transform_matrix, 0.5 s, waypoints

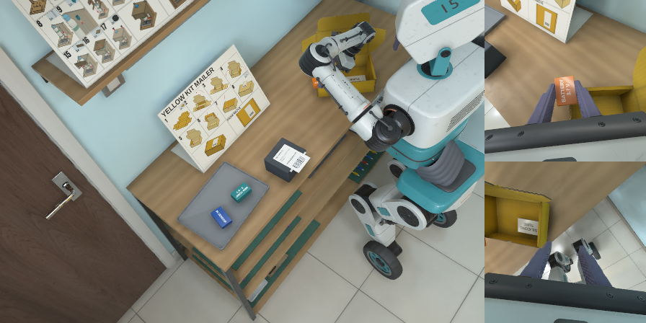R 309 -201 181, 11 13 -99, -63 -76 -17, 59. L 468 90 109, 34 51 -79, 83 -56 -1, 41. Base. Camera -392 933 1400, 50 -24 -83, -62 -77 -15
right matrix: 0.771 -0.627 0.112 0.309 -0.637 -0.760 0.131 -0.201 0.003 -0.172 -0.985 0.181; gripper: 0.059
left matrix: 0.441 0.831 0.339 0.468 0.653 -0.556 0.514 0.090 0.615 -0.005 -0.788 0.109; gripper: 0.041
base: 0.000 0.000 0.000

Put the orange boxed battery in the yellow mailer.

right matrix: 0.771 -0.626 0.112 0.309 -0.636 -0.760 0.133 -0.201 0.002 -0.174 -0.985 0.182
left matrix: 0.497 0.773 0.395 0.476 0.611 -0.635 0.473 0.011 0.617 0.006 -0.787 0.107; gripper: 0.037
